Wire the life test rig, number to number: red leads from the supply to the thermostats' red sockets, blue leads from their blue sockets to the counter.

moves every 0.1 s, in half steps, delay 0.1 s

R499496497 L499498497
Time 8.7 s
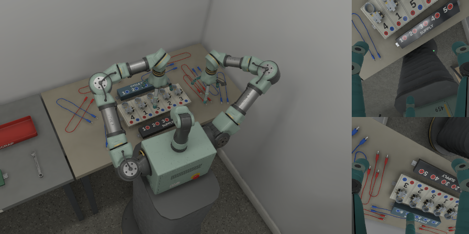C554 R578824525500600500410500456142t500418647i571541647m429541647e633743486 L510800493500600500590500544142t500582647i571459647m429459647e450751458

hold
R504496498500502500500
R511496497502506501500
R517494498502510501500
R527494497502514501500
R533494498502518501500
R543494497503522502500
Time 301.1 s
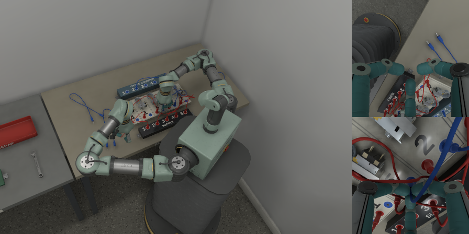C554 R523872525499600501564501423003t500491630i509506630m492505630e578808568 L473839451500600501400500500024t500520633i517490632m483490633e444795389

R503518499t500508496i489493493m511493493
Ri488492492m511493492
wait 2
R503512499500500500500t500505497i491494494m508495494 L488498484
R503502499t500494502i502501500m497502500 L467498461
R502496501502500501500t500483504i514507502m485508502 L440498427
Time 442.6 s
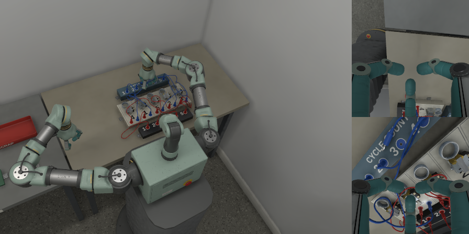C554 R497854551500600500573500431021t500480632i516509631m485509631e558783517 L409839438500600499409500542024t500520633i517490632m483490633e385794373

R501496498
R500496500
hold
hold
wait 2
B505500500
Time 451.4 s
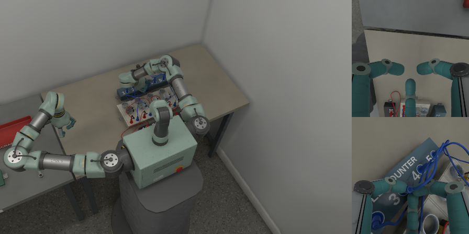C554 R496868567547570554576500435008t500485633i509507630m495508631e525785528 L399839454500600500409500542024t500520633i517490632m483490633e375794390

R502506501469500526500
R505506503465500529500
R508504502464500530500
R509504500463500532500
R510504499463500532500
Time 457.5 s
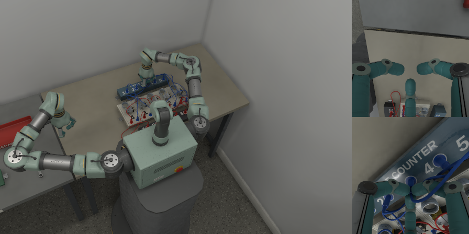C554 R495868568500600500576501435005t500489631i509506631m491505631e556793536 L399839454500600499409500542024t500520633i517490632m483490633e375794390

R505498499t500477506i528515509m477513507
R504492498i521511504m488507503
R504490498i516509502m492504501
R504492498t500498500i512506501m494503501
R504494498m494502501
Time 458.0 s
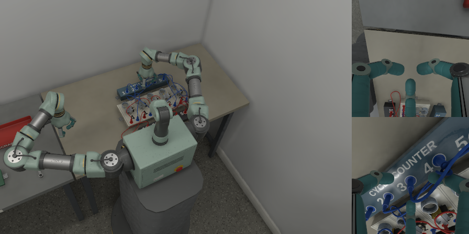C554 R495868568500600500576500435062t500461641i536521641m469519640e557792536 L399839454500600499409500542024t500520633i517490632m483490633e375794390

R505492499m494502501
R510484499i506502501
R514470499i505501501m493501502
R520452497i504501501
R522432498i502500501m496501501
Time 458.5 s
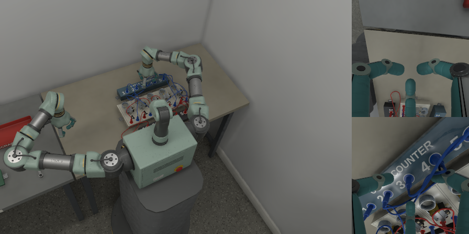C554 R496865568500600500576500435068t500461641i540523641m464520641e558791536 L399839455500600499409500542024t500520633i517490632m483490633e375794390

R526416499i500499500m502500499
R533404498i499499500m504499499
R533414498i498500500
R524442498i499501500
Ri496499499
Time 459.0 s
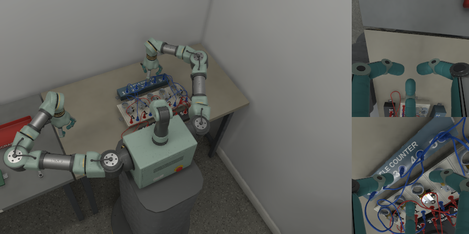C554 R502848568500600500576501435065t500461641i538521642m465520641e564781535 L399839454500600499409500542024t500520633i517490632m483490633e375794390

hold
hold
hold
R528480504 Lt500503500i504498501m497498500
R557462514 L504494498t500512500i511494500m490494499
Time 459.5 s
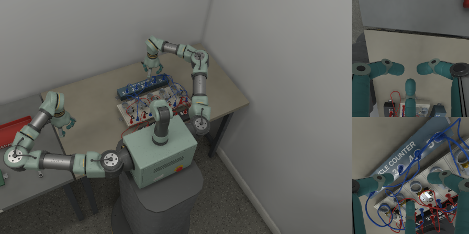C554 R502847568500600500576500435063t500461640i534520641m466520641e564779534 L399839455500600499409500542024t500520633i517490632m482490633e375794390

R595450536 Lt500515505i516491507m485491507
R620452552 Lt500514507i513493507
R640462570
R648474580
R650486585
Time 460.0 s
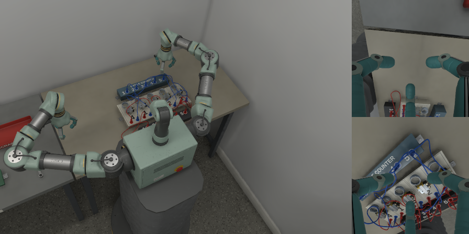C554 R523838578499600500576500435063t500461640i534520641m466520641e576776532 L399838454500600499409500542059t500537640i533481640m468481640e375794390

R648494589501502498500 Lt500501500
R639500584
R626504578
R601504562
R575504547
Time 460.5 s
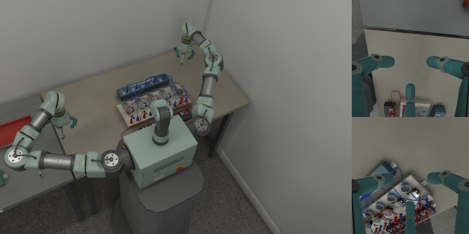C554 R552838596500600500576500435063t500461640i534520641m466520641e582778531 L399838455500600499409500542060t500538640i533481640m467481640e375794390

R543502525
hold
hold
hold
hold
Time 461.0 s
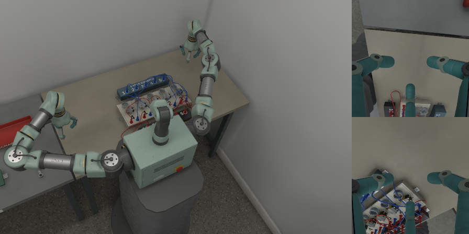C554 R559839601500600500576500435063t500461640i534520641m466520641e579781533 L399838455500600499409500542060t500538640i533481640m467481640e375794390

hold
hold
hold
hold
R500498496
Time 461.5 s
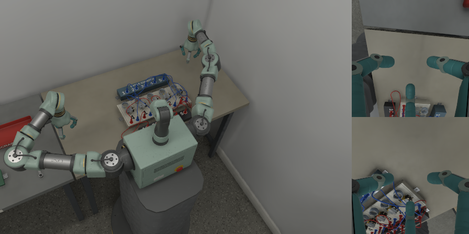C554 R559839601500600500576500435063t500461640i534520641m466520641e579781533 L399838455500600499409500542060t500538640i533481640m467481640e375794390

done
